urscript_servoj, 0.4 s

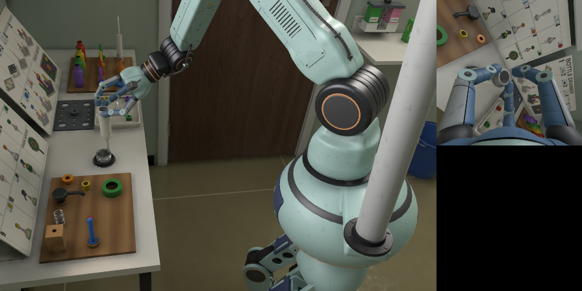R joints 25 42 108 105 48 -90, 588 -93 200, 70 45 -56, 70 -58 41, 25, tips 0 -24 147, 12 7 144, -21 11 146. Torso joints 292. Base. Camera 142 754 835, 10 -77 -63, -97 -21 10
servoj([0.4354, 0.7303, 1.8812, 1.8271, 0.8449, -1.5790])
rq_move(210)
set_thumb([0.000, -0.024, 0.147])
set_index([0.012, 0.007, 0.144])
set_middle([-0.021, 0.011, 0.146])
set_torso([0.292])
set_base([0.000, 0.000, 0.0000])

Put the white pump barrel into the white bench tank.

servoj([0.4125, 0.8606, 1.8143, 1.9054, 0.8595, -1.6625])
rq_move(237)
set_thumb([0.000, -0.018, 0.144])
set_middle([-0.016, 0.004, 0.143])
